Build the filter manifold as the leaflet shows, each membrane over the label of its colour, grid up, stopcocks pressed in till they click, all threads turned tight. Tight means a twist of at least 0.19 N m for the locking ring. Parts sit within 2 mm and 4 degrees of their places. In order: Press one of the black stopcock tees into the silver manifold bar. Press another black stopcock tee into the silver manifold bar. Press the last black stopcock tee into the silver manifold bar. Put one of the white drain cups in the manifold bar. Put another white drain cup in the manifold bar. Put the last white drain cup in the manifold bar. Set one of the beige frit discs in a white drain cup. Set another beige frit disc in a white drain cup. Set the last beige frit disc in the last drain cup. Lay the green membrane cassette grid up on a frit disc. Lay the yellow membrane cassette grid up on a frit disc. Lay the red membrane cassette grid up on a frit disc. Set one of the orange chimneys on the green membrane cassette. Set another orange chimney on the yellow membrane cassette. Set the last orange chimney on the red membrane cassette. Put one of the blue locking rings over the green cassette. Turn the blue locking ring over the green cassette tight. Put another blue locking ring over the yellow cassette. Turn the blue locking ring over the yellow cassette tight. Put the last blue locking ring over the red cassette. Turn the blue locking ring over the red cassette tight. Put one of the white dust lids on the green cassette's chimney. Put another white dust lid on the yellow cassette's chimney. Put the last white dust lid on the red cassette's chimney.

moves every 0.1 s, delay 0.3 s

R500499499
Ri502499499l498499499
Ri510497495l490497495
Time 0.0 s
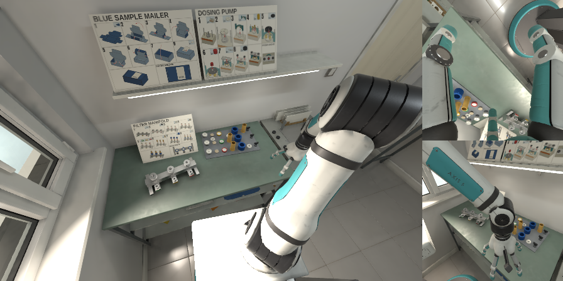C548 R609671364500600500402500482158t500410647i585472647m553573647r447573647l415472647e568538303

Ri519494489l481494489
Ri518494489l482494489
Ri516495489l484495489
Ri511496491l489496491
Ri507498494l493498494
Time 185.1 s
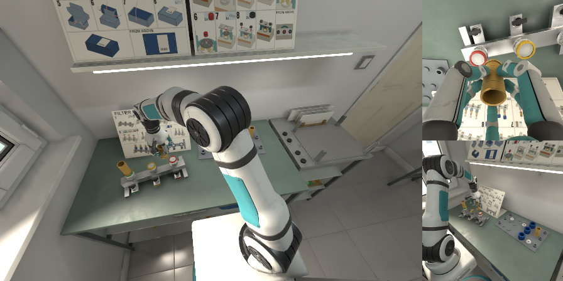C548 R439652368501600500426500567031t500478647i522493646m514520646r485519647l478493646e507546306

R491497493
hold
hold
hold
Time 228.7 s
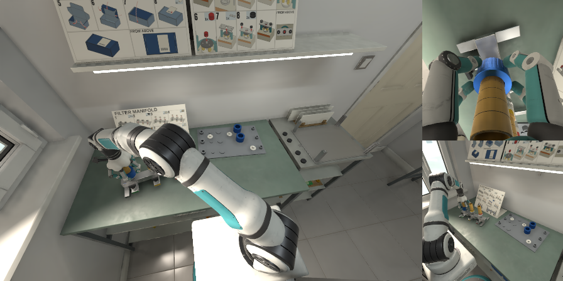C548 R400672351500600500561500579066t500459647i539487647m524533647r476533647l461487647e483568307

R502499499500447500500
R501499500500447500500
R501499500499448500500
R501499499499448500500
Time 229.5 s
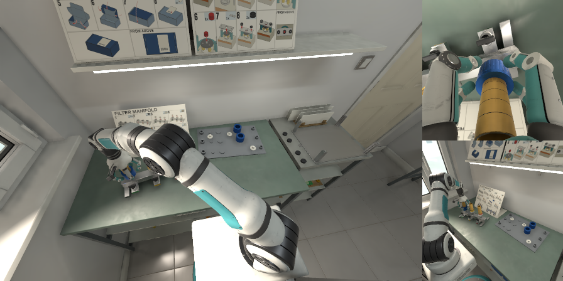C548 R400672351500600500427501568066t500459647i539487647m524533647r476533647l461487647e483568307

R501499499500448500500
R501499499500447500500
R501499499500447500500
R501498499500448501500
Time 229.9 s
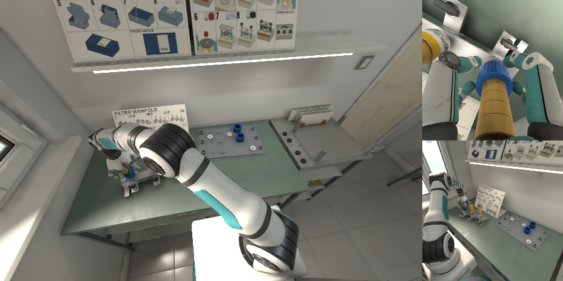C548 R400672351500600500400500496066t500459647i539487647m524533647r476533647l461487647e483568307

R501499499500448501500
R502499500500447500500
R501499500500447500500
R501498499500447500500
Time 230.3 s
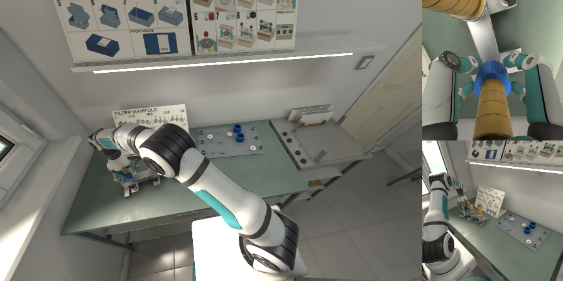C548 R400672351500600500432500427066t500459647i539487647m524533647r476533647l461487647e483568307

R502498499500447500500
R502499499500448501500
R501499499500448501500
R501498499500450500500
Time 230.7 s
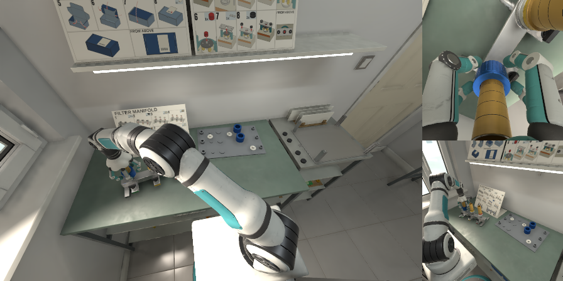C548 R400672351501600500505500400066t500459647i539487647m524533647r476533647l461487647e483568307

R501498499500467500500
R501499499500487500500
hold
Rt500502500i498501500m499499500r501499500l501501500
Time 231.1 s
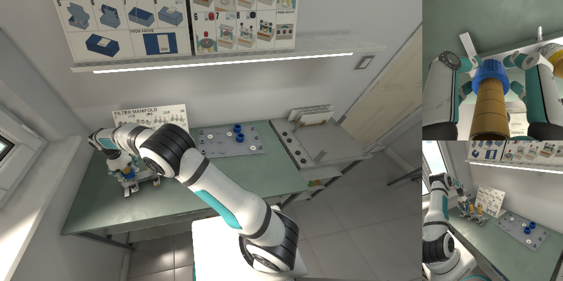C548 R400672351501600500571499429066t500459647i539487647m524533647r476533647l461487647e483568307

Rt500505500i495502500m497496500r503496500l505502500
Rt500505500i494502500
Rt500505500i494502500m497496500r503496500l505501500
Rt500500499i494502500m497496500r503496500l500500499
Rt500499500i494502500m497496500r503495500
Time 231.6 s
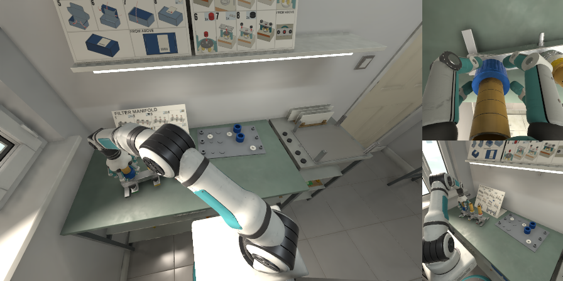C548 R400672351501600500574499433062t500461647i537488647m523532647r477532647l463488647e482568307

Ri499500500m497496500r500499500
Ri500500499m499498500r500500499
Rt500504499i493503497m497496498r504495498l505501499
Rt500508497i487505495m495493496r508490496l510503497
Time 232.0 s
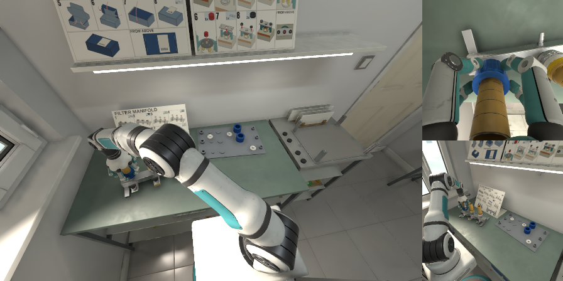C548 R400672351501600500574499433055t500462647i533489648m519526647r479528647l463488646e482568307

R501499499500502501500m495493496
R501499499501520501500i488504496
R502498499501540500500
R501498500500550500500
R501498500500553500500m495493497
R502498500500553500500
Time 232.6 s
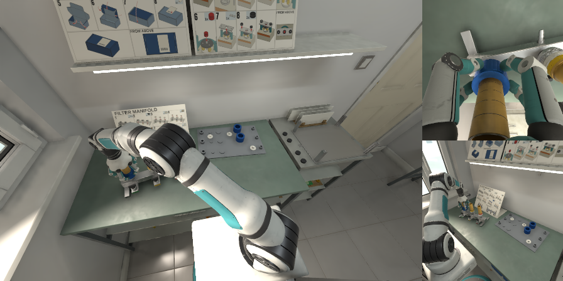C548 R400672351500600500565500424052t500463646i531490647m519526646r480527647l465489646e483568307

R502498500500553500500
R502498501500553500500
R502498501501553500500
R502498501501553499500i489504496m494493497r506490496l509500498
